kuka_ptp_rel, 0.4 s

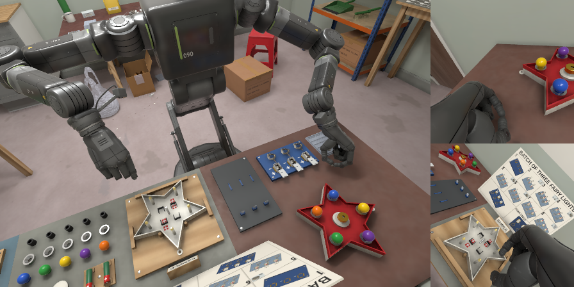R joints 79 88 -78 126 75 -54 23, 397 -329 952, 0 0 -100, 94 34 0, 17, tips 15 24 124, 15 69 125, 7 43 74, -10 40 66, -21 39 60. L joints 50 54 -66 104 23 -65 109, 544 272 809, 28 -31 -91, -73 -68 0, 0, tips 17 -38 106, 19 -53 109, 7 -44 69, -10 -41 62, -22 -40 56. Torso joints 280. Base. Camera 817 -205 1420, -65 20 -74, 37 93 -8

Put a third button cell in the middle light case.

L: PTP_REL {A1 -0.27, A2 3.33, A3 -1.11, A4 6.54, A5 3.34, A6 6.03, A7 -8.63}
